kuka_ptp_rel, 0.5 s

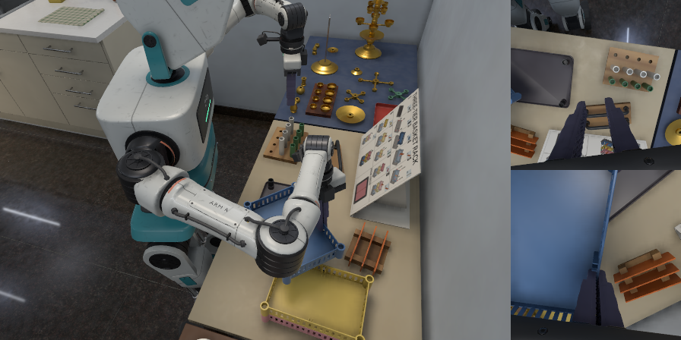R joints 85 32 -95 106 -104 93 -41, 443 -152 161, 10 -18 -98, 89 45 0, 2. L joints 110 55 -90 120 108 -98 66, 369 220 330, 1 -1 -100, 0 100 -1, 29. Torso joints 388. Base. Camera 316 -692 969, -6 68 -73, 100 3 -5

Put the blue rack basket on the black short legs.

R: PTP_REL {A1 -1.84, A2 -9.01, A3 2.02, A4 -5.57, A5 3.21, A6 3.77, A7 22.52}
R: GRIP(0.0)
